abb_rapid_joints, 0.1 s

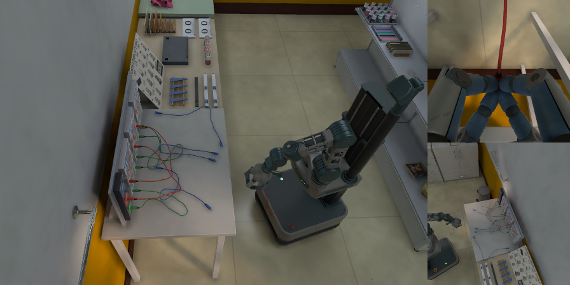R joints -63 75 -3 130 2 32 -42, 494 59 764, 35 -11 -93, 83 49 26, 4, tips 0 -14 156, 14 0 156, 0 9 154, -10 0 154. Torso joints 374. Base. Camera 1003 763 2189, -23 -56 -79, -94 33 4
MoveAbsJ [-62.5,74.8,-3.3,130.1,2.1,31.5,-42.4], vmax, fine, tool0;
g_MoveTo 4.1;
Set_thumb [0.0,-14.3,155.5];
Set_index [14.1,0.0,155.8];
Set_middle [0.0,8.9,153.6];
Set_ring [-9.6,0.0,153.9];
Set_torso [374.0];
Set_base [0.0,0.0,0.0];

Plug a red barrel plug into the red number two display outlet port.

MoveAbsJ [-62.6,74.8,-2.7,130.6,2.0,30.4,-42.3], vmax, fine, tool0;
g_MoveTo 0.0;
Set_thumb [0.0,-3.0,149.4];
Set_index [-3.8,0.0,145.5];
Set_middle [0.0,-4.1,145.2];
Set_ring [4.2,0.0,145.5];
Set_torso [398.6];
